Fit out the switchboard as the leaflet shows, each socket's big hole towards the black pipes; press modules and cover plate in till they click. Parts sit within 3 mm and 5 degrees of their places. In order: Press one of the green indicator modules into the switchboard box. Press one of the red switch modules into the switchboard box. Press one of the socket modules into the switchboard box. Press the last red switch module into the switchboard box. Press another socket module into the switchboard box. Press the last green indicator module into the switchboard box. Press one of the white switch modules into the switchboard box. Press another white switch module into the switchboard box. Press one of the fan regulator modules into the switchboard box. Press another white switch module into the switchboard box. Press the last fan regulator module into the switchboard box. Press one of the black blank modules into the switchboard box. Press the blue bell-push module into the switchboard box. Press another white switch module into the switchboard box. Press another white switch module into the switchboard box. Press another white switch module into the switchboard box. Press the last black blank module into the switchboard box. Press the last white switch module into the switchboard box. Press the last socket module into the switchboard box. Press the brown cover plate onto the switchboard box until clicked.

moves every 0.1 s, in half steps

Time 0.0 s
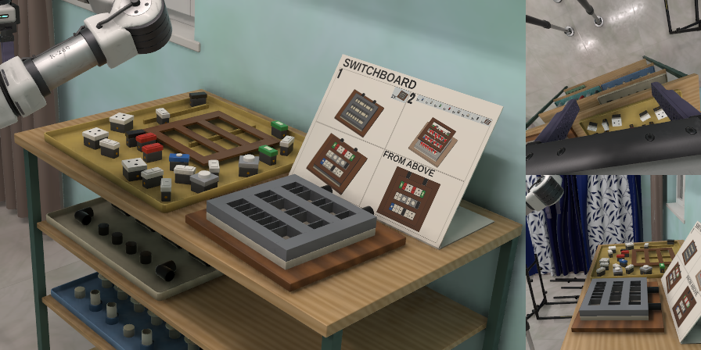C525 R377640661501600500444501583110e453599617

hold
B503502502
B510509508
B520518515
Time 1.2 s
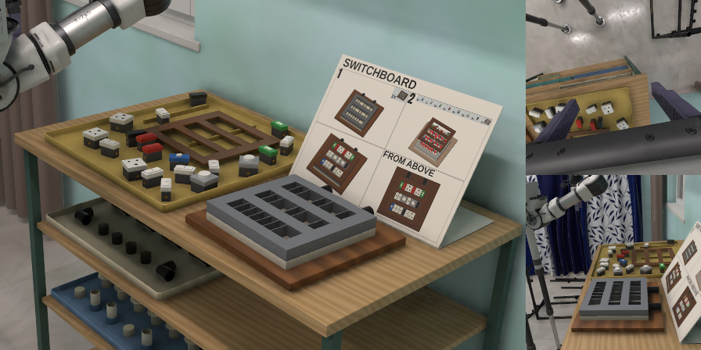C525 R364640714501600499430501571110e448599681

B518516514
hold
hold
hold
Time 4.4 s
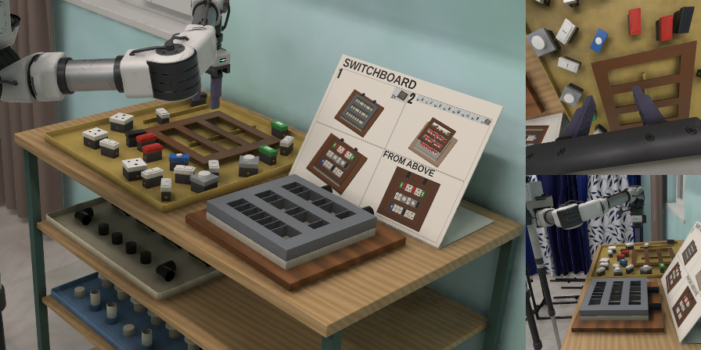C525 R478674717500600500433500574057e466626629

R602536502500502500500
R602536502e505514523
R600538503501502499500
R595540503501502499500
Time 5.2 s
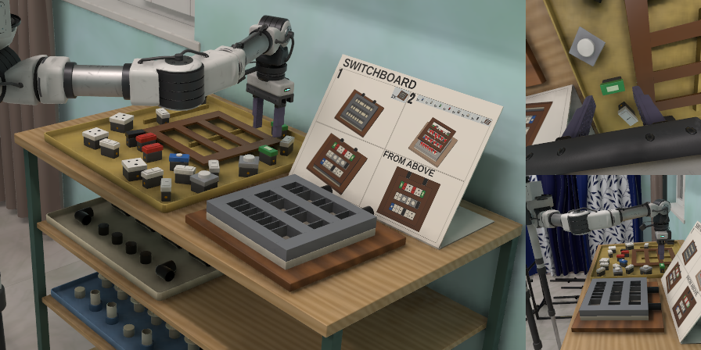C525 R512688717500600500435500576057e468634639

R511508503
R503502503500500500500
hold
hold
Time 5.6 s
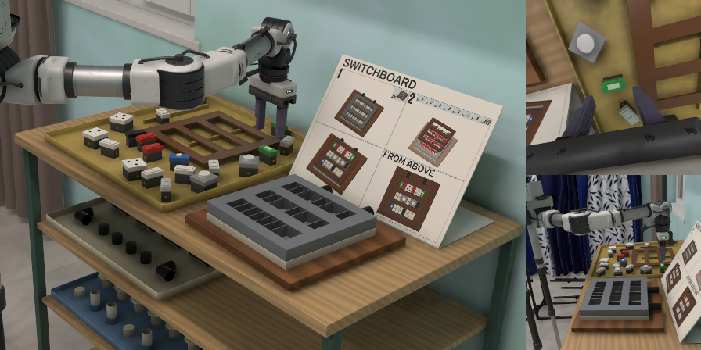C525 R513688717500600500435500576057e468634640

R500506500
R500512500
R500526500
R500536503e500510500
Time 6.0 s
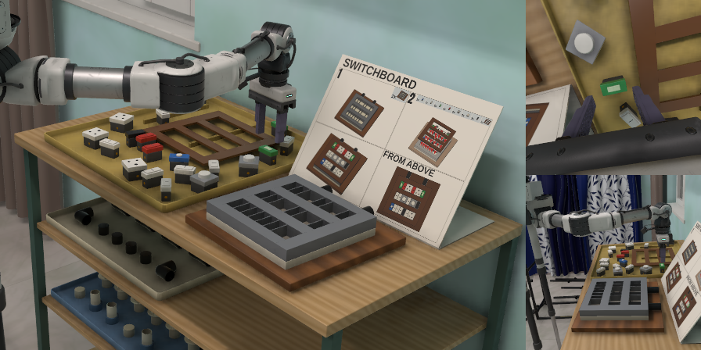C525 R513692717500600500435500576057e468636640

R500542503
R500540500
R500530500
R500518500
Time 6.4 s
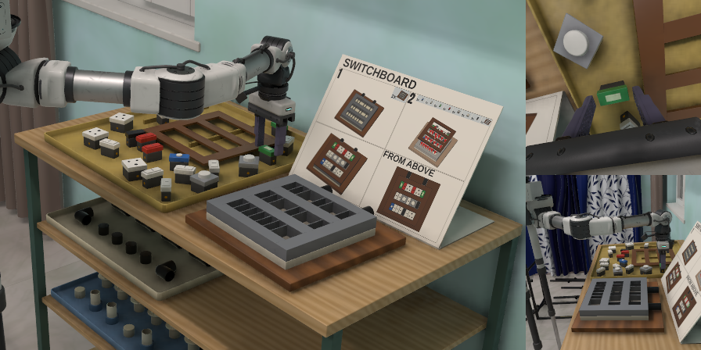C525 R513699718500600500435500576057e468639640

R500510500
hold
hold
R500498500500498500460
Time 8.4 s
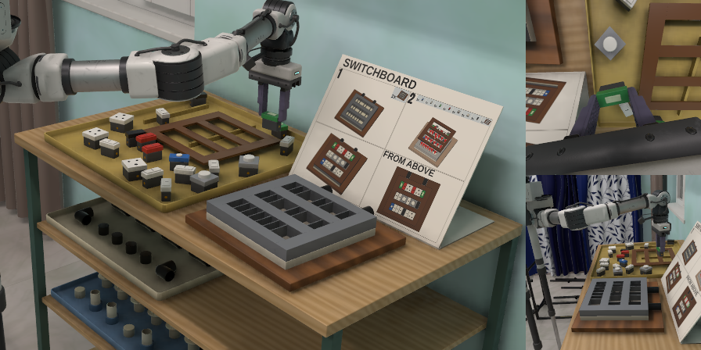C525 R514676711500600500417500555043e467628636

R509474448500464500500
R511482444500462500500
R511490441501462501500e491494451
R510496440500462500500
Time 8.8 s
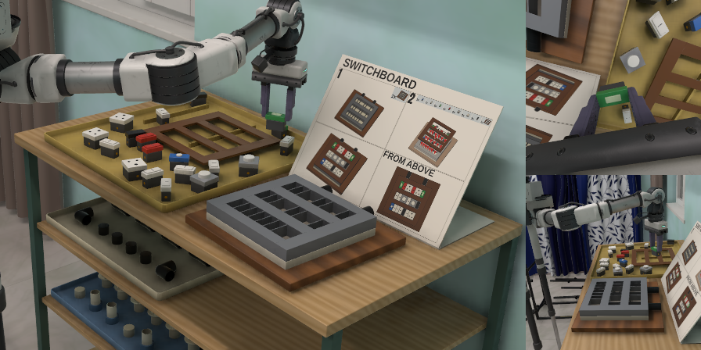C525 R516673700500600500405500530043e466627627

R511498441500464500500
R511500441500464500500
R511500441500464500500
R510500440500462500500
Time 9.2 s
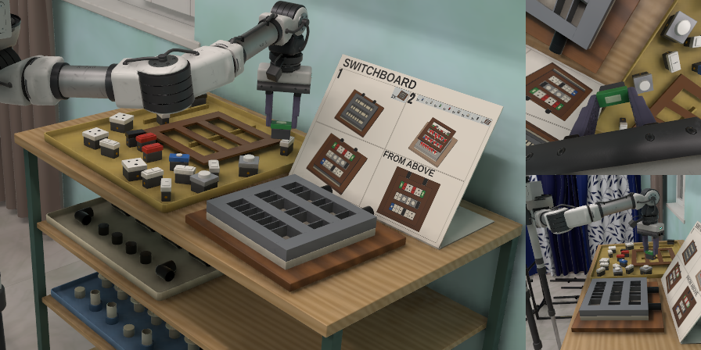C525 R518673687500600500400500504043e464628618

R510500440500462500500e486500458
R511500441500464500500e485498460
R511500441500464500500e485498462
R511500441500462500500
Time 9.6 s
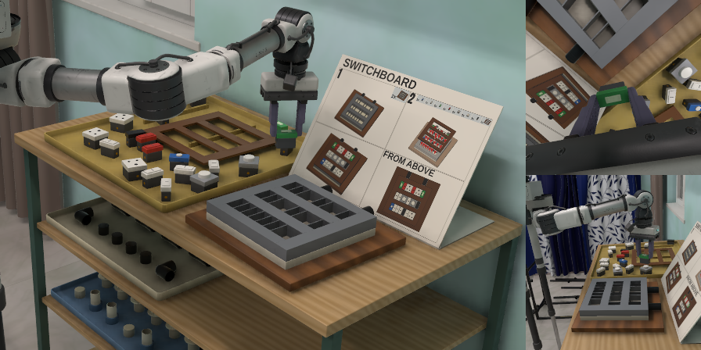C525 R520673675500600500403500477043e461628610

R511500441500462500500
R511502441500464500500
R511504441500464500500
R510506442500464500500
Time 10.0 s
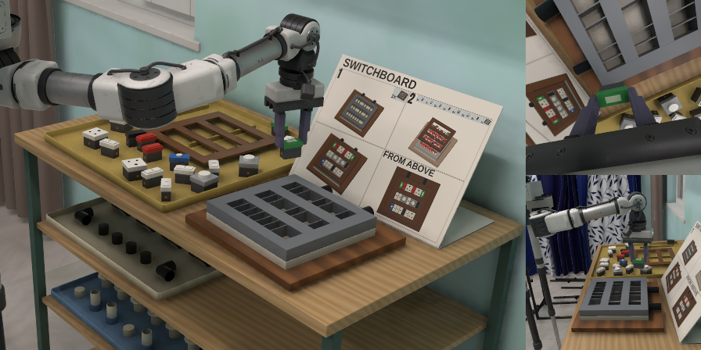C525 R523673662500600500413500452043e458629603

R508508452500470500500e484498474
R506510462499476499500e490502480
R505510476499482499500e494506487
R502508487501490499500e493502490
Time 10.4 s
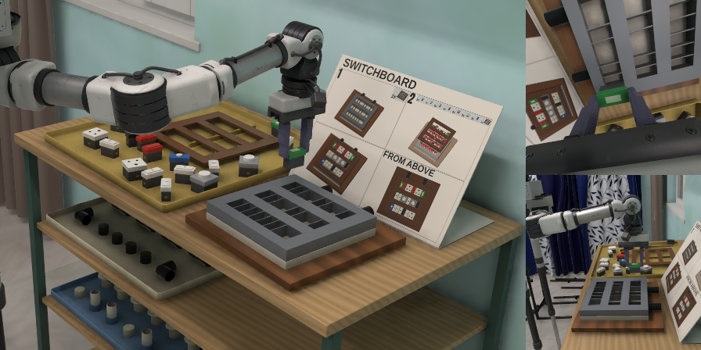C525 R524675655500600500422500438043e456630599

R500508494500496500500e496500496
Re499502499
hold
hold
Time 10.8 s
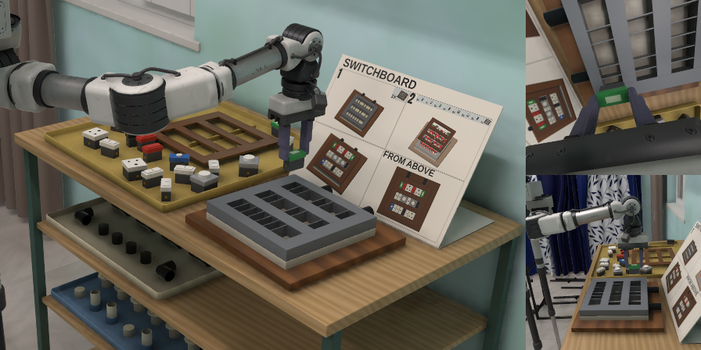C525 R524676655500600500422500437043e455630598

hold
hold
R500502500
R501506501
R500514503500498500500
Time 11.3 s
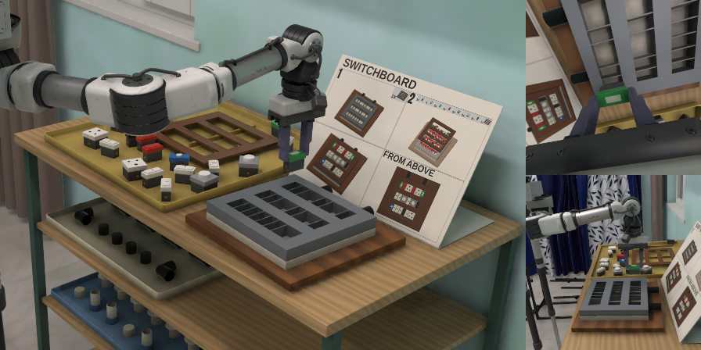C525 R524676655500600500422500437043e455631598

R500518503
R499516501
R499512501
R500514500
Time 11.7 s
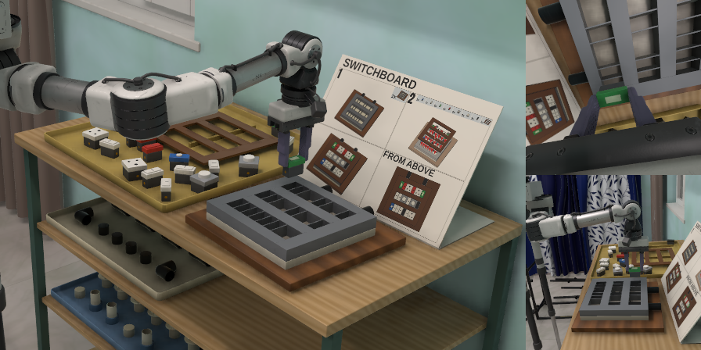C525 R524679655500600500423500437043e455632598

R501518501
R501522501
R500524500
R499528499
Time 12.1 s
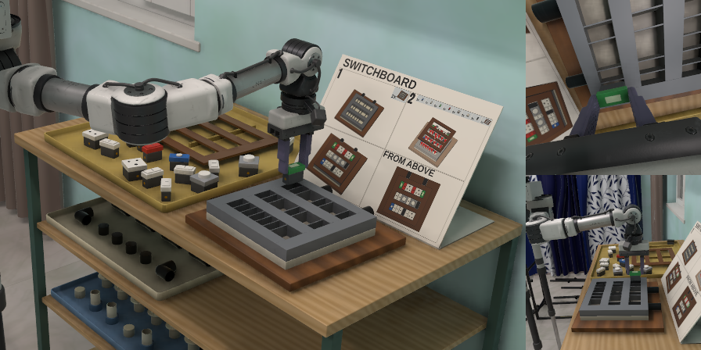C525 R524684655500600500423500437043e455635598

R500530500e499508496
R500532500
R501534499500500500500
R503538497
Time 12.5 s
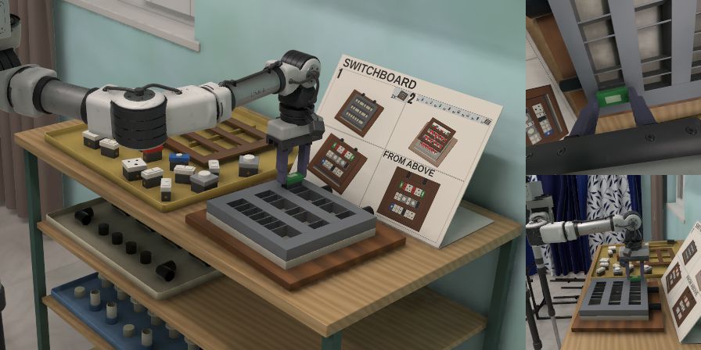C525 R524690656500600500423500436043e455637598

R503536497
R503534497
R503522497
R503512497
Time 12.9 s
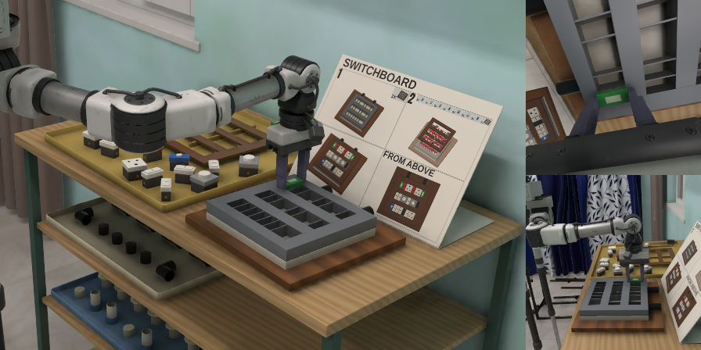C525 R524692656500600500423500436043e455639598

R503502497
R503500497
hold
hold
R500500500500500500500
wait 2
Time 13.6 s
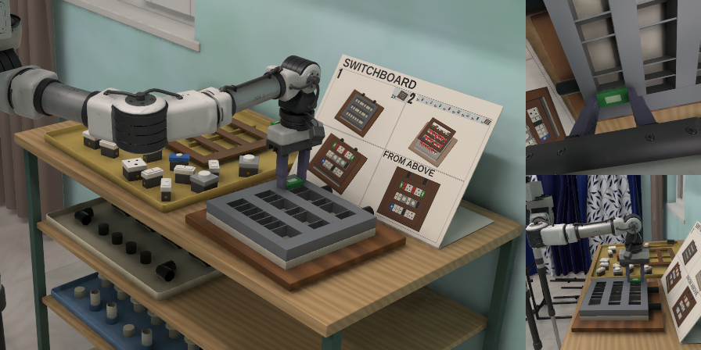C525 R524692656500600500423500436043e455639598

hold
R500500500500500500514
hold
hold
hold
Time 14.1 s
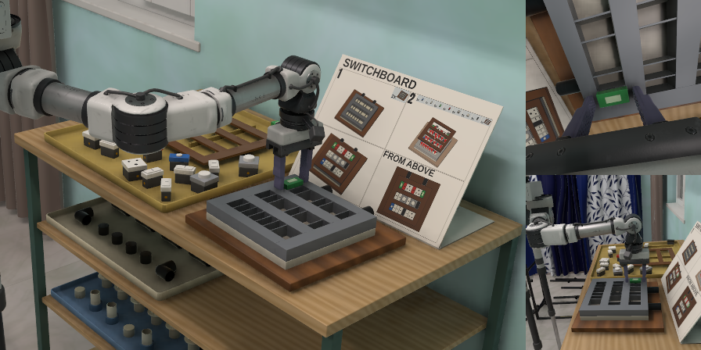C525 R524692656500600500423500436057e455639598

R501496499
R503488497
R499476499
R491464505
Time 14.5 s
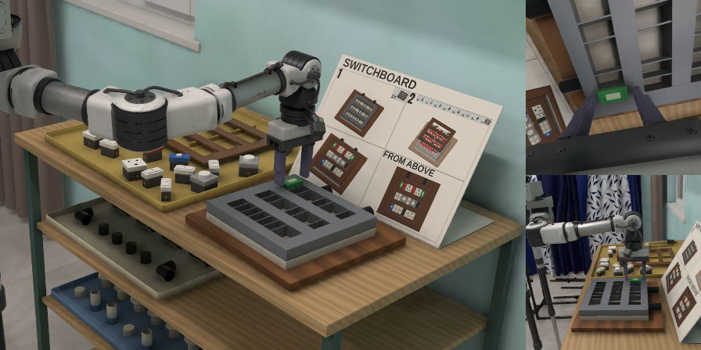C525 R523688656500600500423500436057e455638598

R477462516
R456468532
R436478548
R421488561
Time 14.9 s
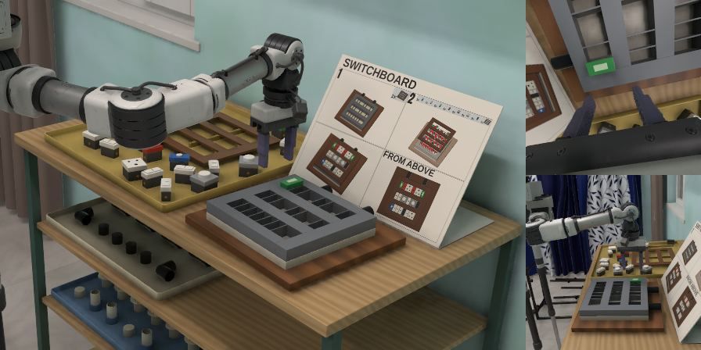C525 R513682663500600500423500436057e454636596

R412496567500502500500
R409498567
R411500568
R409500569
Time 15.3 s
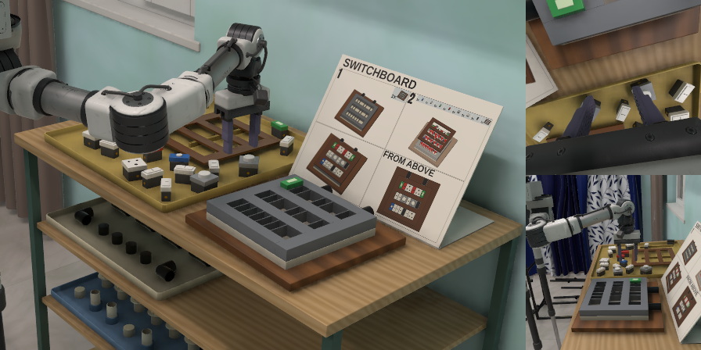C525 R494682678500600500422500437057e455638597

R409500569500500500500
R411500568
R411500568
R409500567501502501500
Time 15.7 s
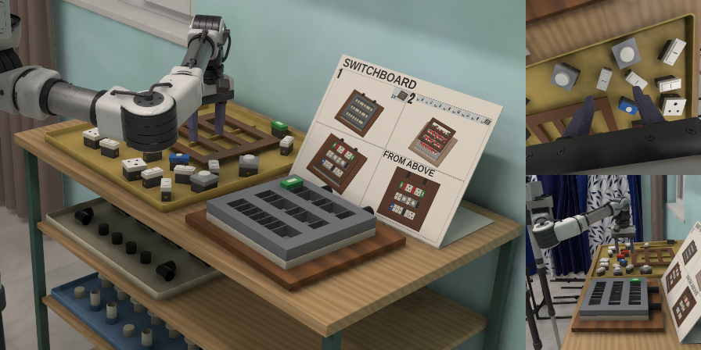C525 R475682692501600500422500437057e458640604

R409500567
R411502568
R412506567
R418514561
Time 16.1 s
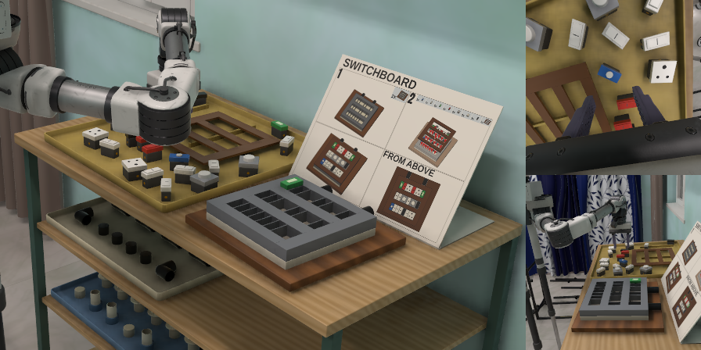C525 R456683706501600500422501438057e463641616

R431524552
R450534537e513450535
R468538524e506446519
R485532511500502500500
